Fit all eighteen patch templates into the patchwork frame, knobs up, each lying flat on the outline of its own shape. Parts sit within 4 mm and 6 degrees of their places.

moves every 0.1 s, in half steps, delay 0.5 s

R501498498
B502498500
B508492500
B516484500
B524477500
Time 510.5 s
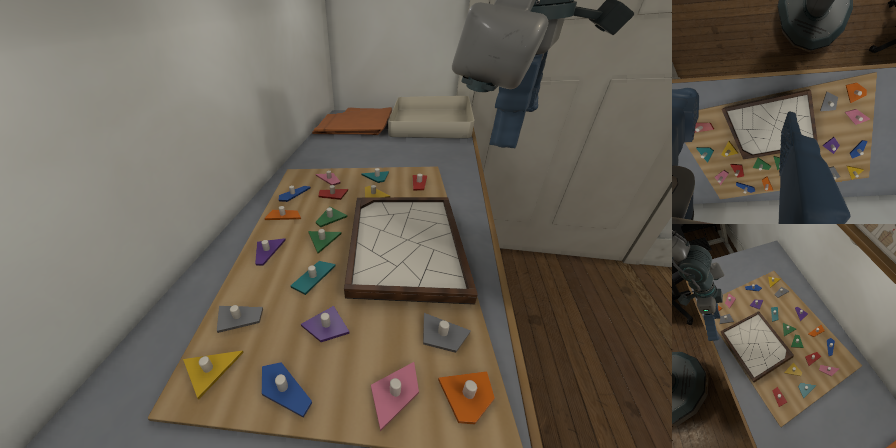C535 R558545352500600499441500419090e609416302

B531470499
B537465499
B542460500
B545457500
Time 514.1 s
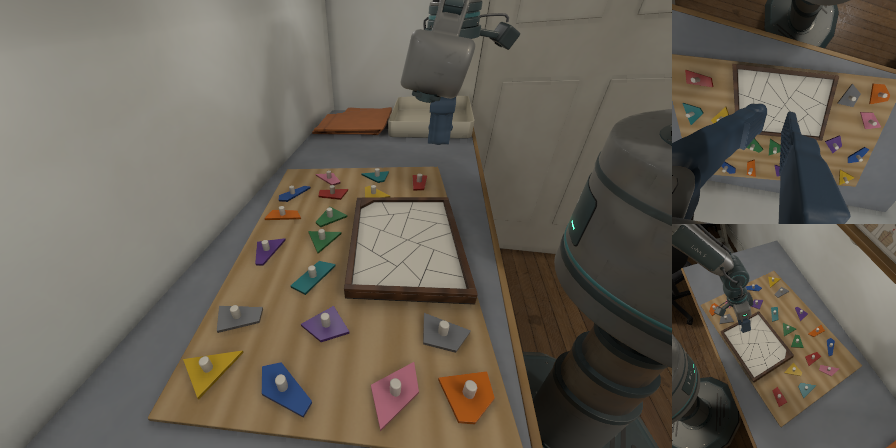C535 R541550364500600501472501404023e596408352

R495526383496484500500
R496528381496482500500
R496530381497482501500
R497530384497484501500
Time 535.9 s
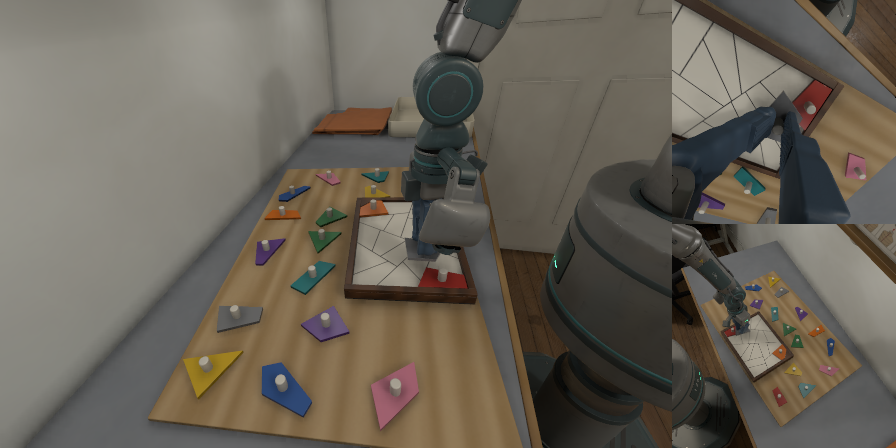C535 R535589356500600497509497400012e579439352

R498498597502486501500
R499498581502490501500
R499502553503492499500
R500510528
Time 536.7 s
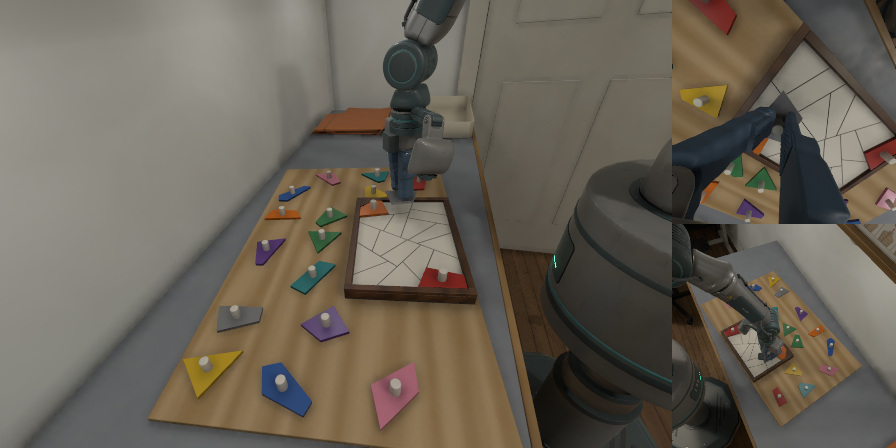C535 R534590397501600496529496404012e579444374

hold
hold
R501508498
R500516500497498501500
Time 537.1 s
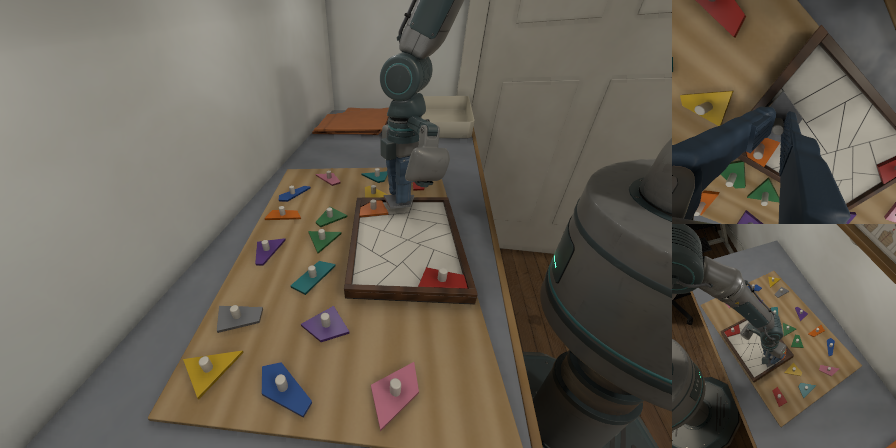C535 R533595398501600497529497404012e575448376

R499512502
R498502503
R496498502
R496500502502500501510
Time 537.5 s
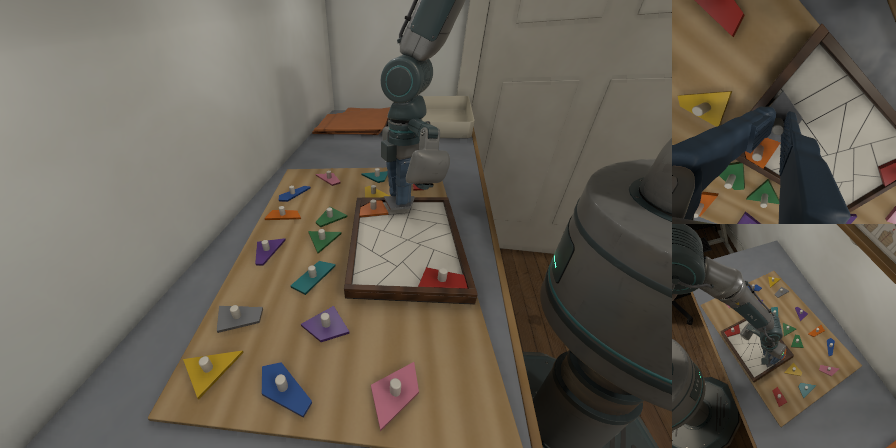C535 R533596398501600497529497404012e575448377

R499500502500500500506
hold
hold
hold
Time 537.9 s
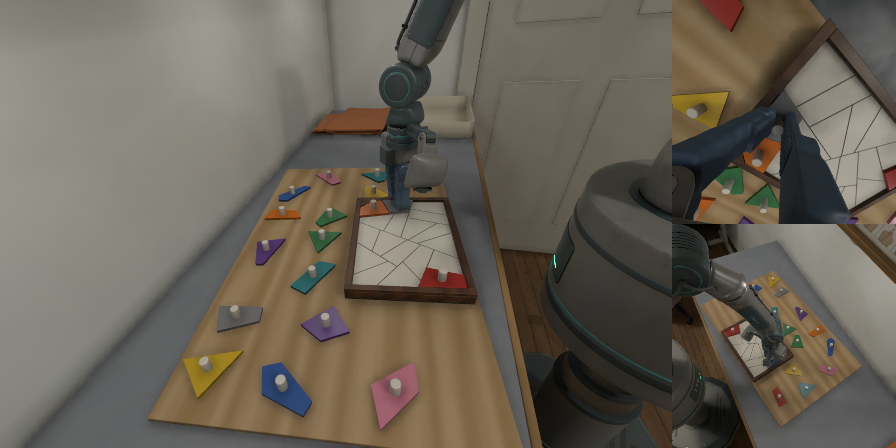C535 R533598399501600496530496405012e574450378

hold
R503476499
R503458499502502501500
R501458505502506501500
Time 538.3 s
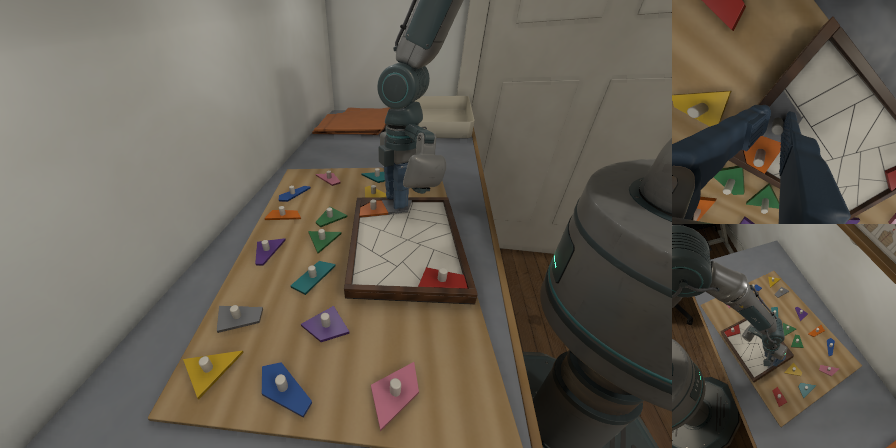C535 R532598399501600496530496405018e573450378

R499474518503512499504
R493488543501528498500
R488496567501546498500
R484498593503564499500
R480496609503576499500
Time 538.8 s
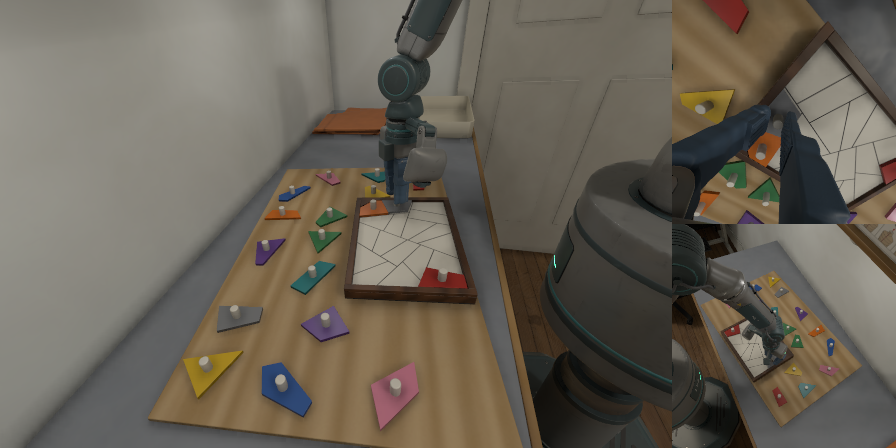C535 R532593399500600497529497404018e577446376

R478496615503580499500
R479500613503578499500
R483510595504566500500
R487518573503552502500
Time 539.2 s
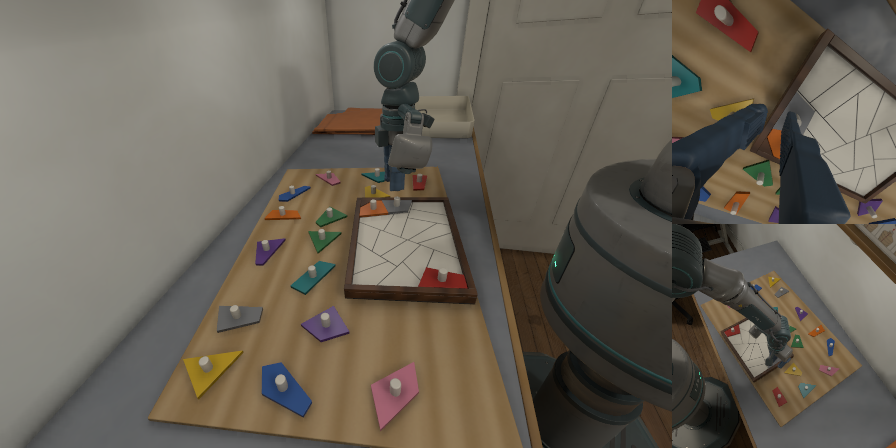C535 R530591410501600497502497400022e577449382

R489520549503534502500
R494518529502520501500
R498510511
R502502501502502501500
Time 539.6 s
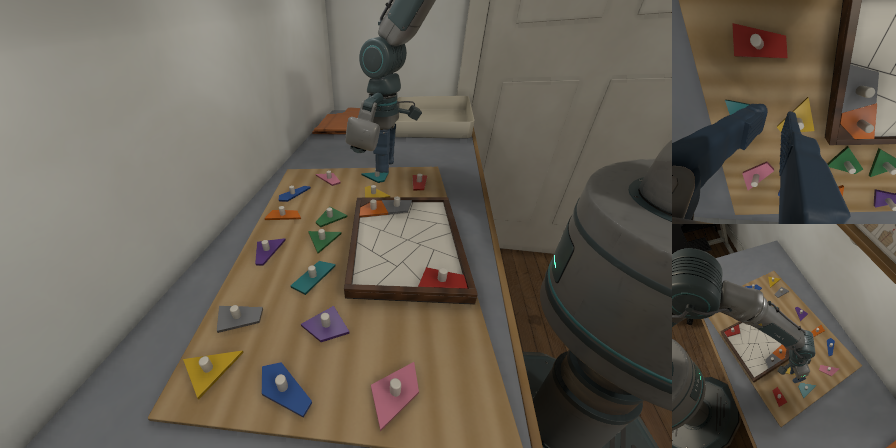C535 R525591435501600498446499416022e575458394

hold
hold
hold
hold
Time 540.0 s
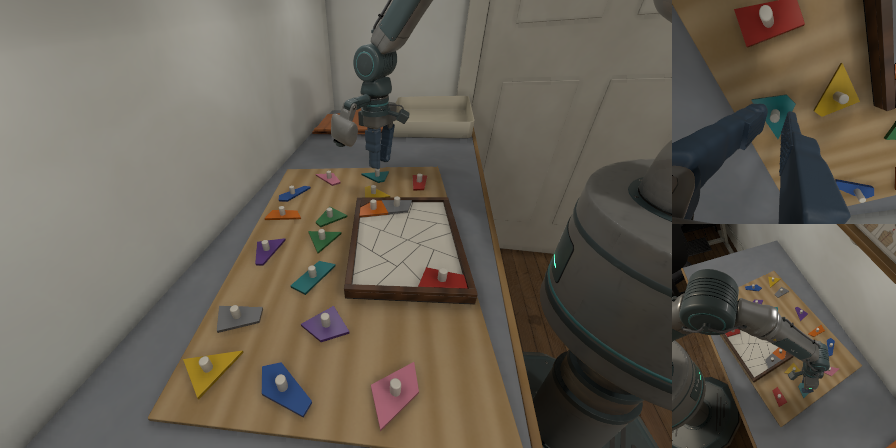C535 R523596445500600499428499431022e574463399

R499498497
hold
R499496497
hold
hold
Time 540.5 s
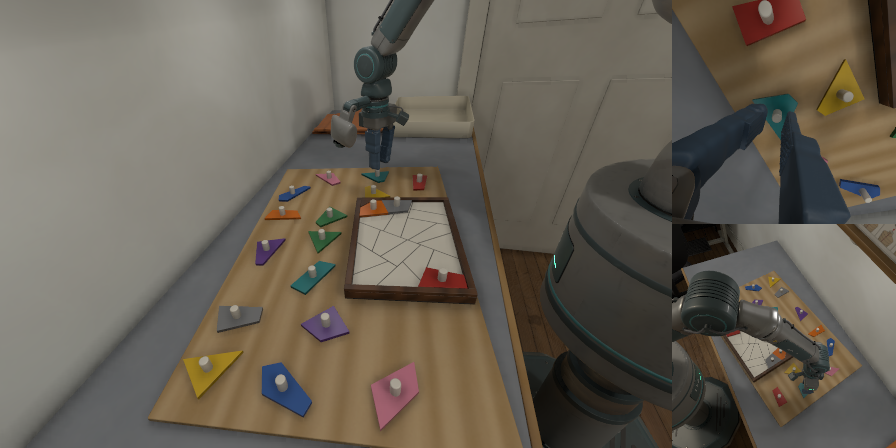C535 R523596445500600499428500431022e574463399

hold
R503518499
R503534499
R503534502
R503520502503500499486
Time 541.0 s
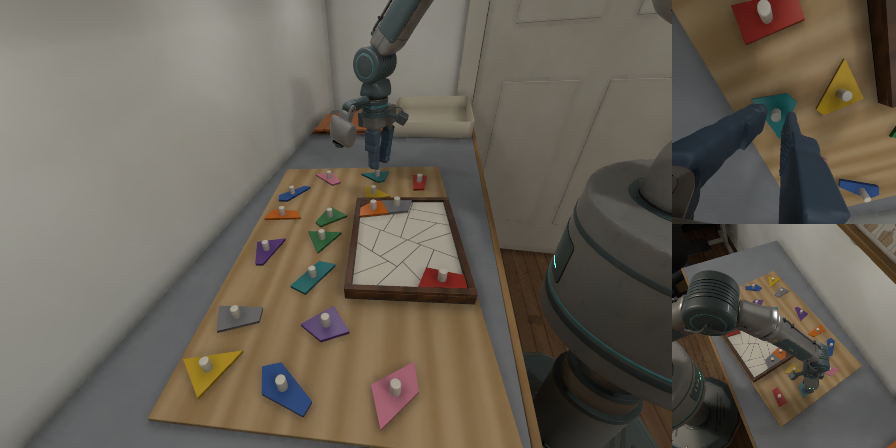C535 R523596445500600499428500431022e574463399

R504508500
R504500498500500500500
R501498498
hold
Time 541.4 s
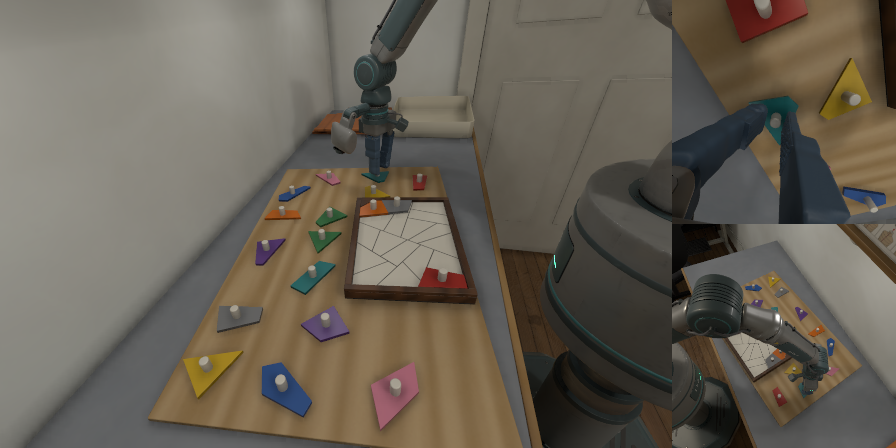C535 R523602445500600499428500431022e572466401

R501498498
R501496498500500500496
R501480498
R502460497
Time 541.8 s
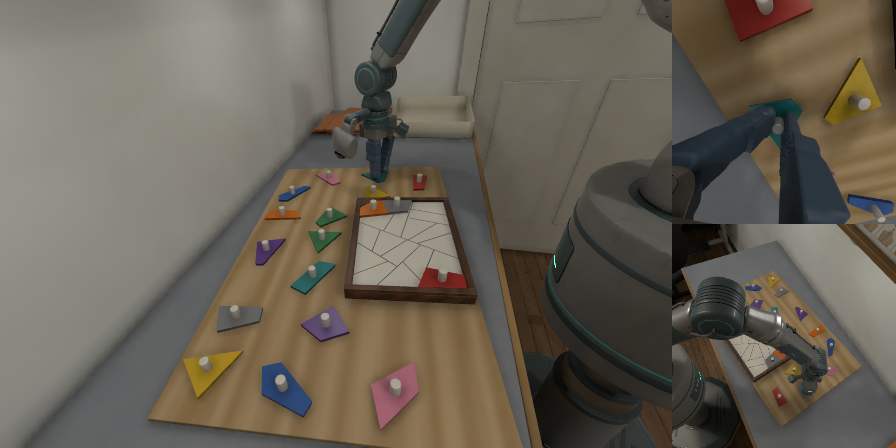C535 R523603445500600500428500431012e572467401

R503446488500498500500
R502442473500494500500
R500454449500488500500
R501472424498484499500
R501486401498480499500
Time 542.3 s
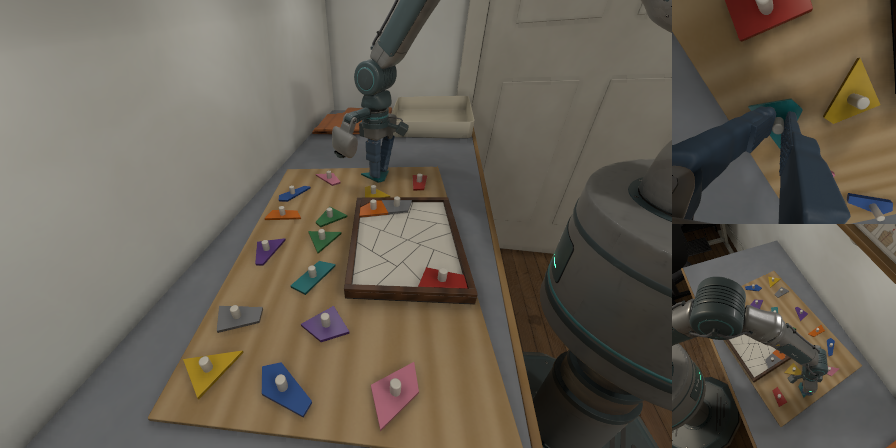C535 R523599445500600500428500431012e573465400

R501494384497476501500
R502498378497474501500
R502498378497472501500
R502498378497472501500
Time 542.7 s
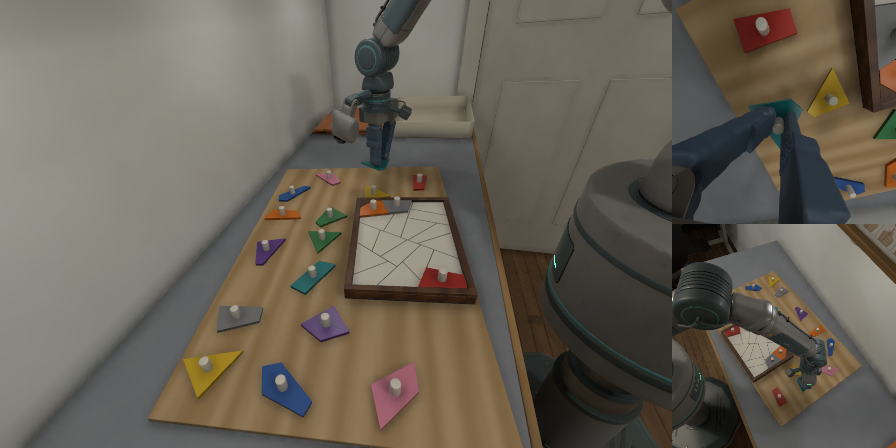C535 R524590435500600500434500425012e575456392

R502498378497474501500
R501498380497474501500
R501498380497474501500
R504498379497474501500
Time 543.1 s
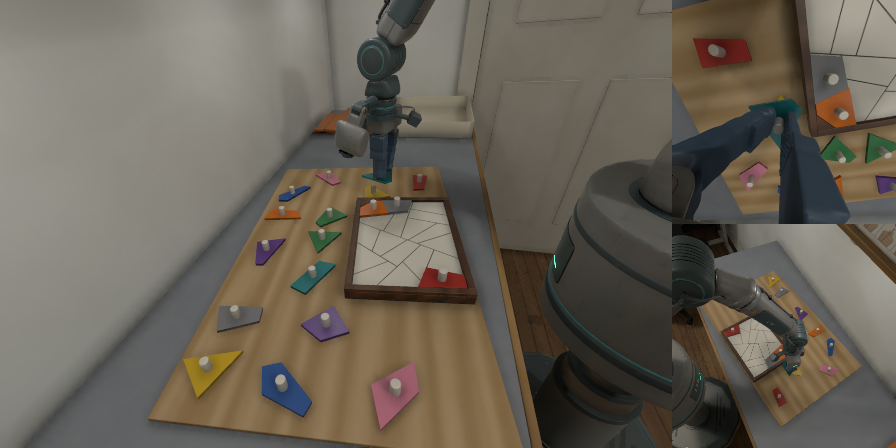C535 R524589413500600500447500415012e575449379

R501498380497474501500
R501498380496474500500
R502498383496474500500
R501498396497476501500
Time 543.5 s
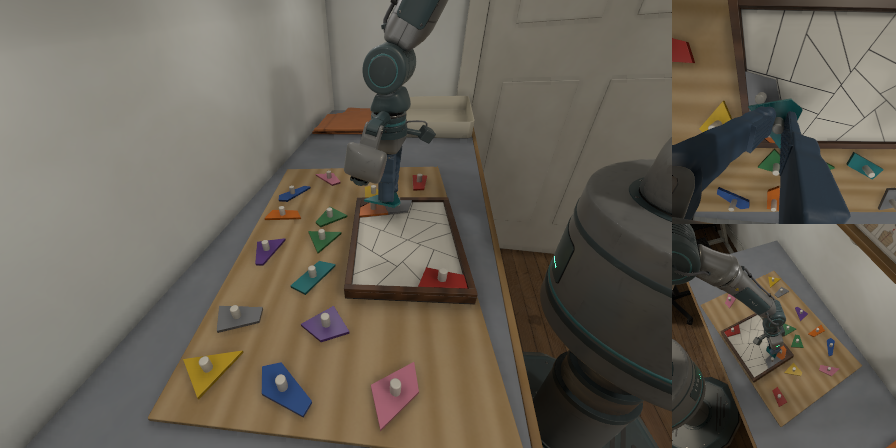C535 R524589386500600499465499406012e575445365

R503498413497480501500
R501502443497488501500
R501508470497494501500
R500522488
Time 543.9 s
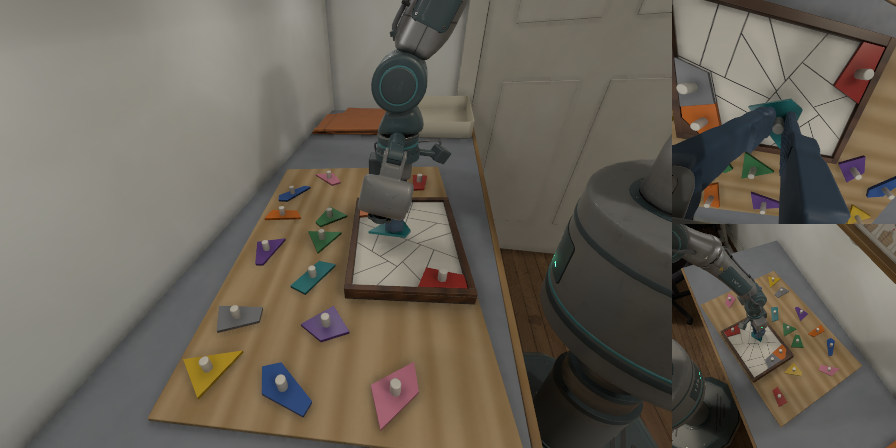C535 R524589360500600498485498401012e574443352

R500532496
R501522498
hold
hold
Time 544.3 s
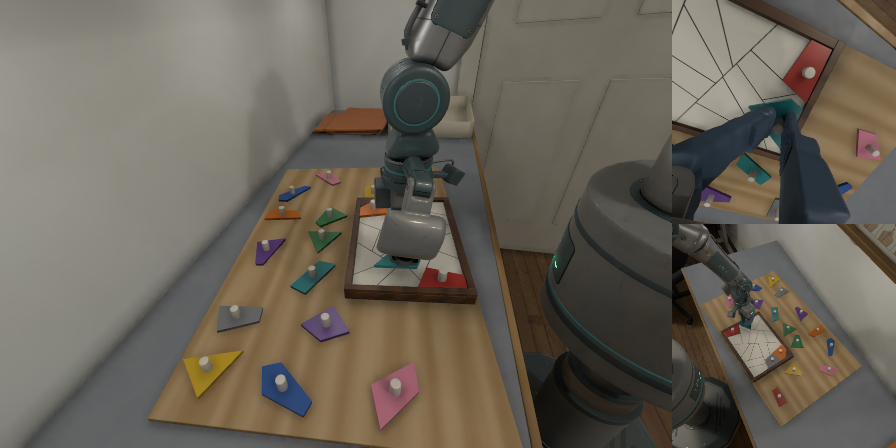C535 R525590344500600498497498400012e573443345

hold
R502498501
R501498503
R502498504
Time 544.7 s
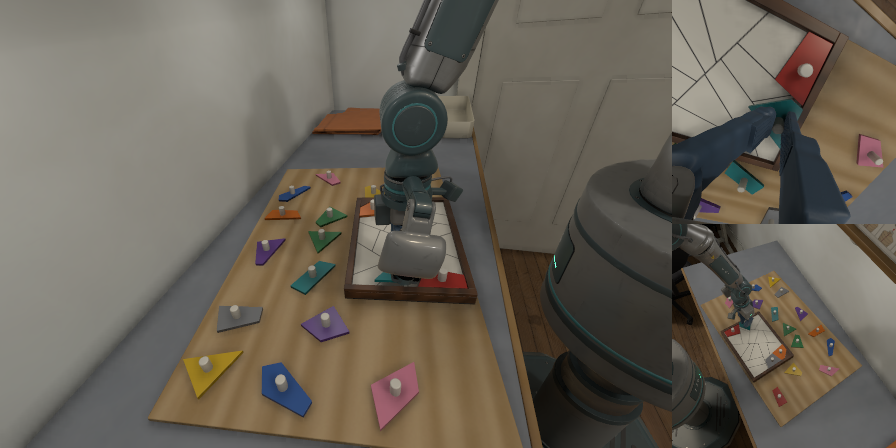C535 R524595343500600497498497400012e570446345

hold
hold
hold
R502506501
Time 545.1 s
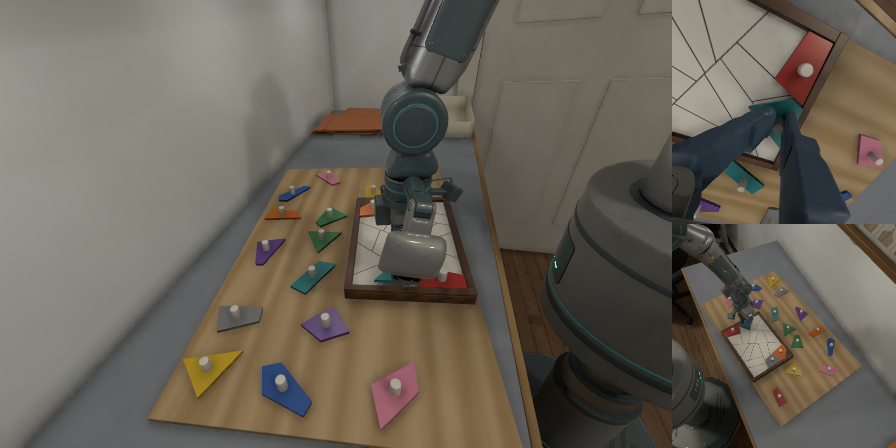C535 R524595343500600497498497400012e569446345

R502514501
R504512498
R505504496
R505500496
R504500498500500500510
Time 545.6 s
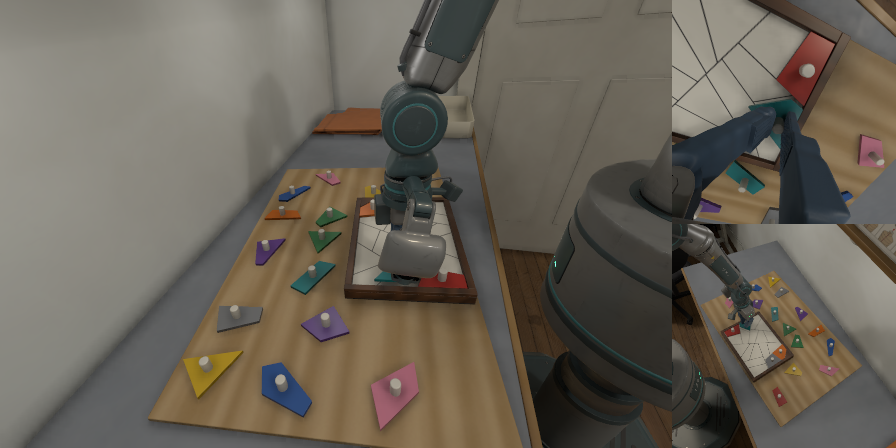C535 R524595343500600497498497400012e569446345

R503498499500500500506
hold
hold
hold
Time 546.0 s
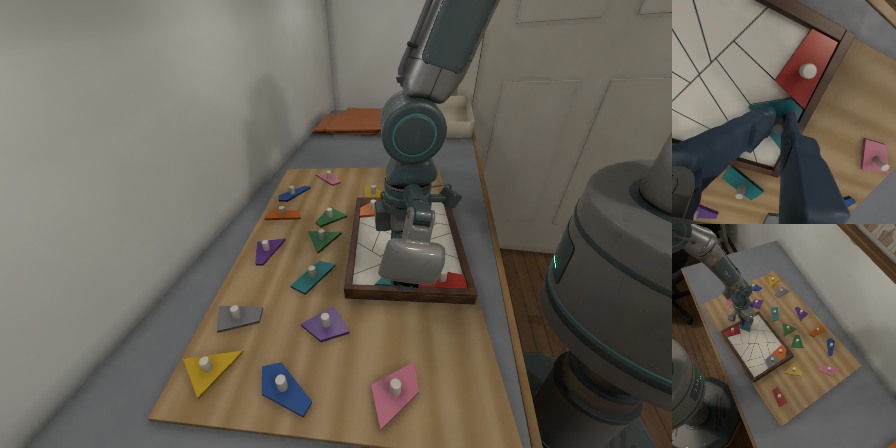C535 R525598343500600497498497400012e567447345

hold
R503476499
R502458497
R499458497500504500500
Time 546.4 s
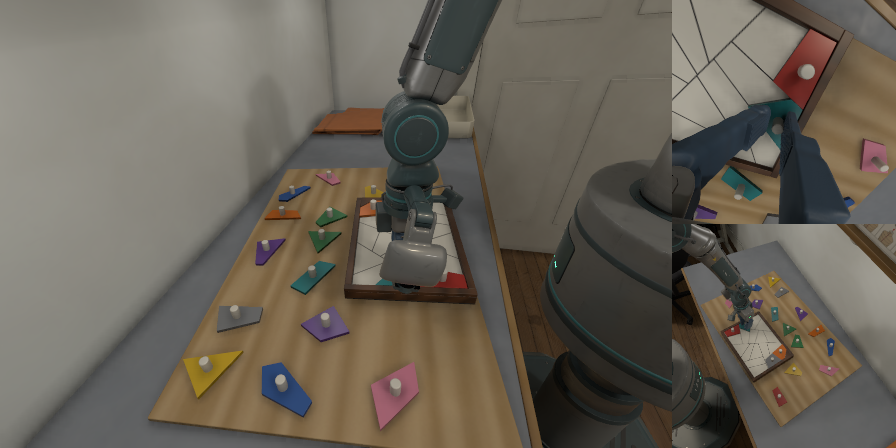C535 R525598343500600497498497400018e567447344

R490474497500510500505
R470486484500520500500
R450494470503532499500
R433498460503544499500
R421498453501552498500
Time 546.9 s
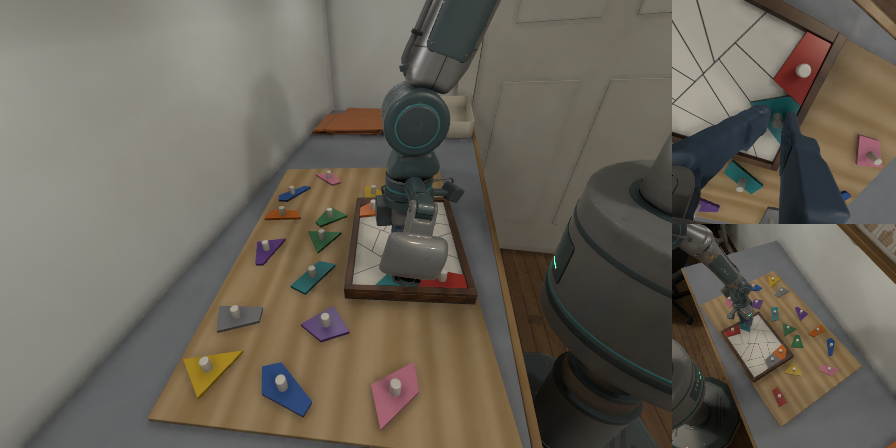C535 R525593342500600497497497400018e572444344

R416498450500556500500
R416498453502556501500
R431508459502548501500
R447518468501536503500
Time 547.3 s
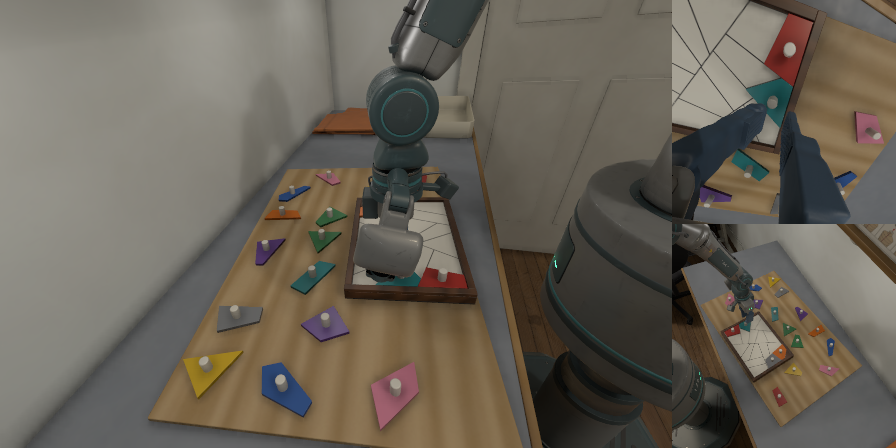C535 R516591338500600499478499402023e568447341

R464520479501524503500
R479516488499514502500
R491510495499506502500
R500502500
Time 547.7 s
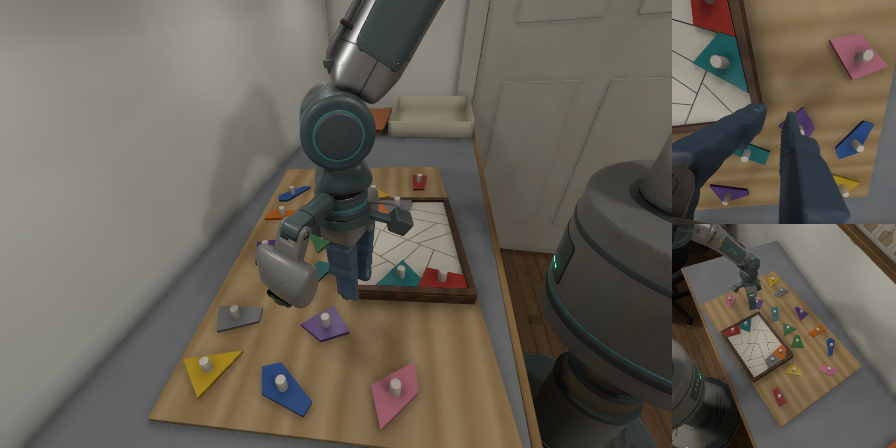C535 R498591327501600500441501420023e560455335

hold
hold
hold
hold
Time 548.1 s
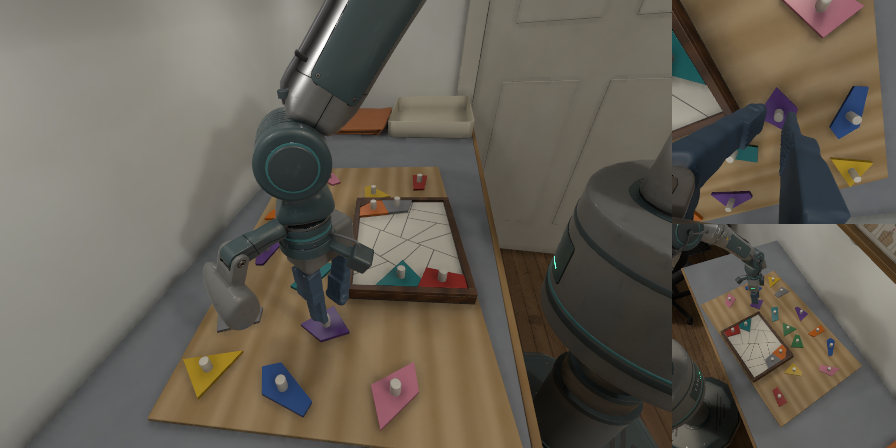C535 R491596323501600501428501430023e555461333

R503516499
R504532500
R503532502
R506520506500500500485
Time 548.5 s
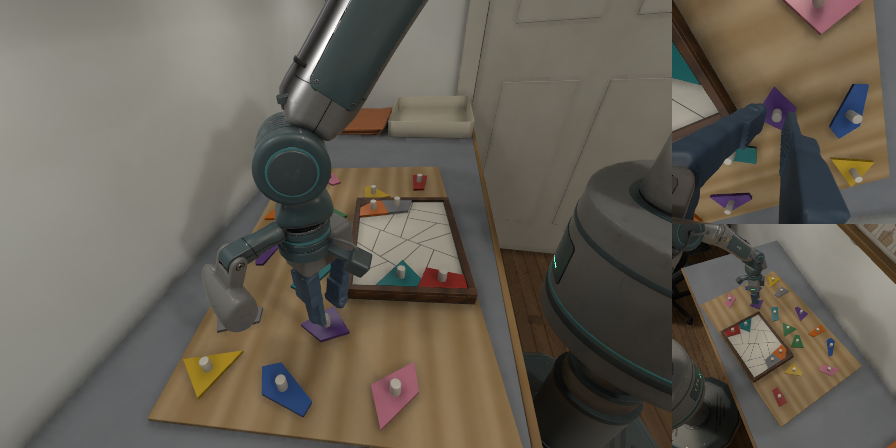C535 R491596323501600500428501430023e555461333

R505508503
hold
hold
R502496501
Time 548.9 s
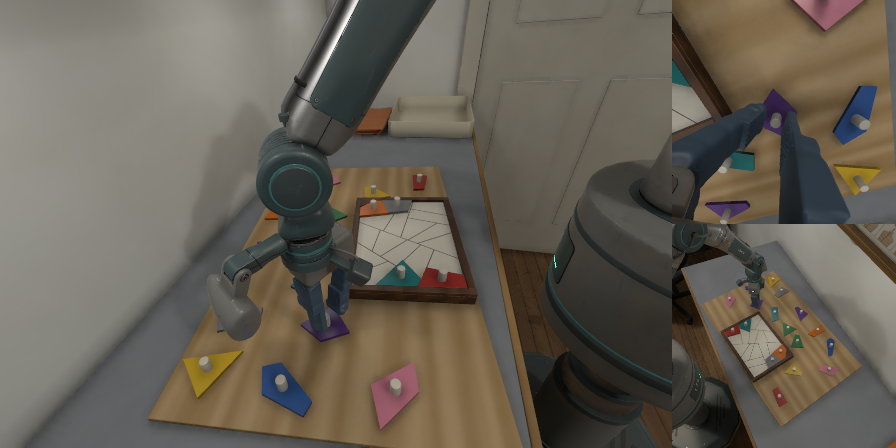C535 R491602323501600501428501430023e553464332

R503480502
R503462502
R510446503499494502500
R518440508500484500500
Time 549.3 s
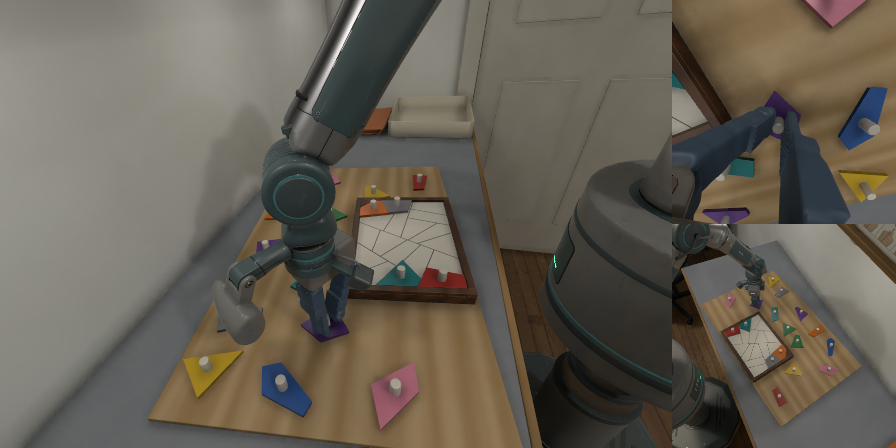C535 R491603323501600500428501430012e552464332

R535452516501466498500
R550472525499448497500
R566488534499430497500
R574494539498420499500
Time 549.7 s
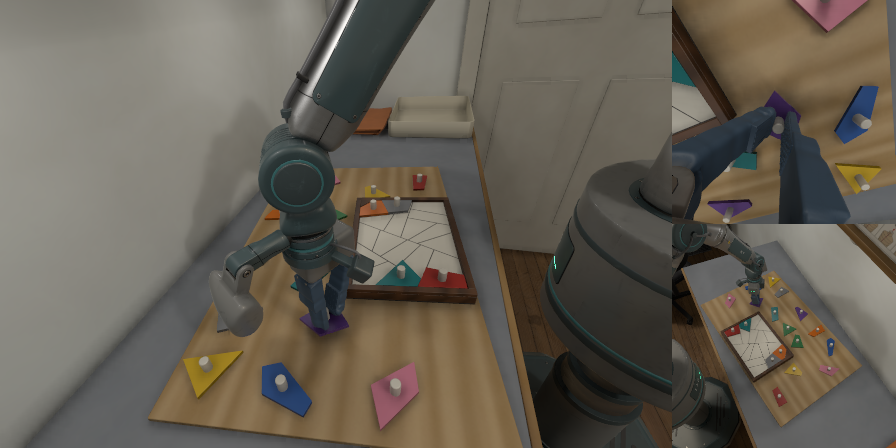C535 R492596324500600500430500429012e556460333

R578498541498416499500
R578498541501416498500
R576498540501416498500
R576496540499416497500
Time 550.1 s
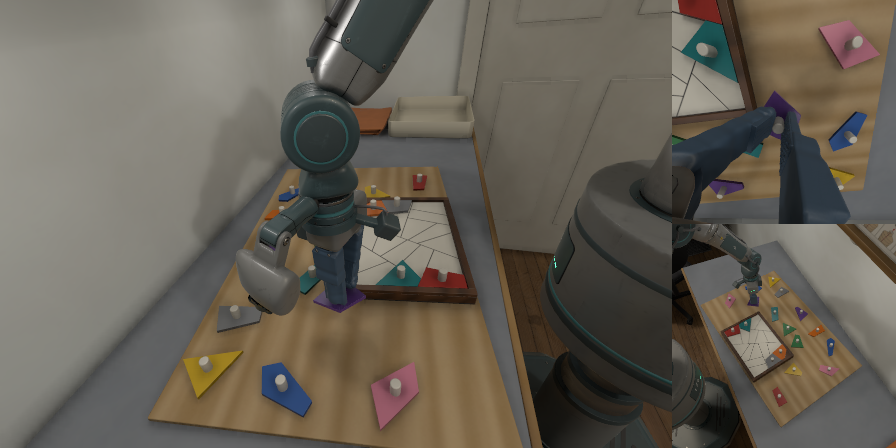C535 R502590329501600500461500408012e563451336

R576498540499416497500
R576498540498416499500
R577498539498414499500
R574498539498416499500
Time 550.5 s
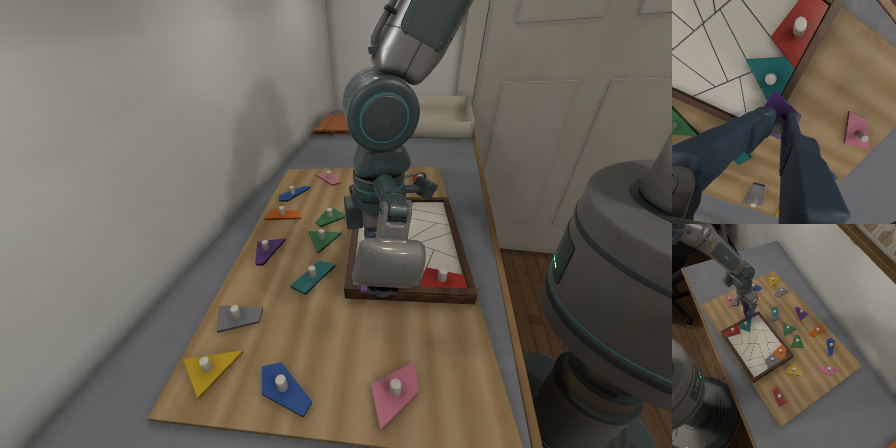C535 R520589339501600499531499405012e571445341

R567498535501426498500
R555498528501440498500
R536502517501460498500
R520508509499478497500
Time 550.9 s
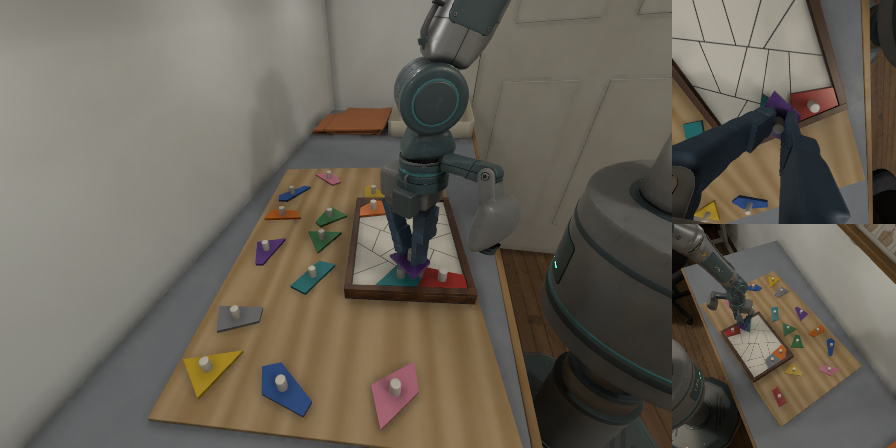C535 R536589348502600498582497443012e578440346

R510522503500490500500
R503532502
R502522501500500500500
hold
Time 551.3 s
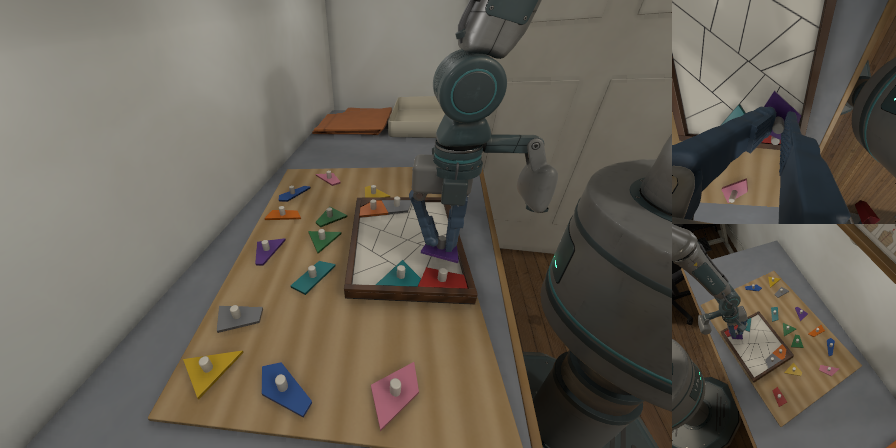C535 R546590353503600499597497477012e582437350

hold
hold
R503498499
hold
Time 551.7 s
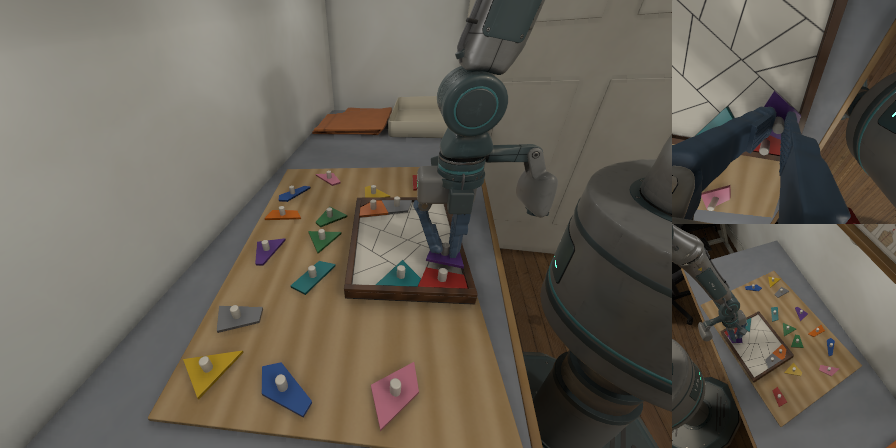C535 R546595353504600499598496482012e577440351

R503498499
R503498499
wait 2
R503506499
R501514498500498500500
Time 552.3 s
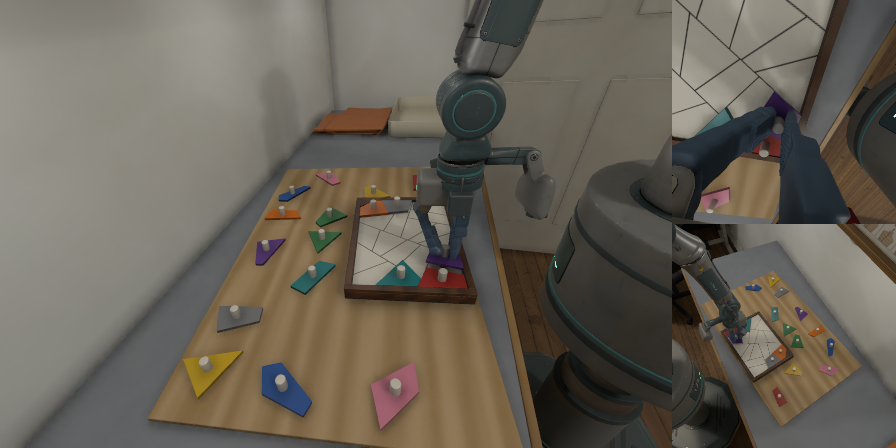C535 R547595353504600499598496482012e577440351

R502512497
R503504495
R506500494
R504500498499500502510
R503500499499500502507
R503500502500500500500
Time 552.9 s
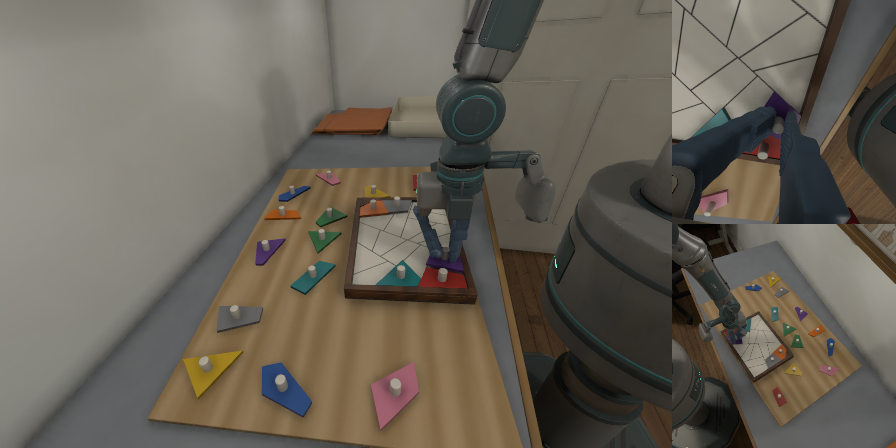C535 R547597353504600499598496482012e575442350

hold
R503498499
hold
hold
